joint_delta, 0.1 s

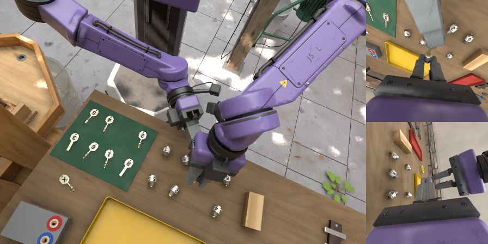R joints 79 -11 74 77 -28 65 -1, 545 271 109, 83 55 -11, 11 4 99, 2. L joints 129 47 41 94 -54 -60 56, 608 275 114, 34 -12 -93, -8 99 -15, 18. Torso joints 592. Camera 714 196 589, -43 3 -90, -24 96 15

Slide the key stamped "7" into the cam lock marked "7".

R498497502483504484505498 L500500500500500499500482
